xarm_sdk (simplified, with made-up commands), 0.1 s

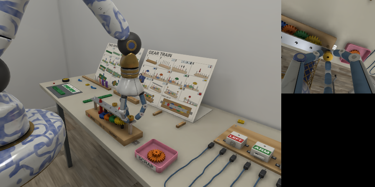R 423 -107 101, -1 0 -100, -14 -99 0, 32, tips 0 -24 146, 21 12 147, -21 12 147. Base. Camera 65 -557 415, 62 69 -37, 74 -67 1
arm.set_servo_cartesian([422.9, -107.0, 100.9, 179.9, 0.3, -8.2])
arm.set_gripper_position(194)
arm.move_thumb(0.0, -23.8, 146.1)
arm.move_index(21.0, 12.4, 146.9)
arm.move_middle(-21.2, 12.2, 147.0)
base.move(0.0, 0.0, 0.0)

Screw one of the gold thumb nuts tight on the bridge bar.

arm.set_servo_cartesian([422.9, -107.0, 100.7, 180.3, 0.2, 18.2])
arm.set_gripper_position(195)
arm.move_thumb(0.0, -23.7, 146.1)
arm.move_index(21.3, 12.8, 146.9)
arm.move_middle(-21.8, 12.2, 147.0)
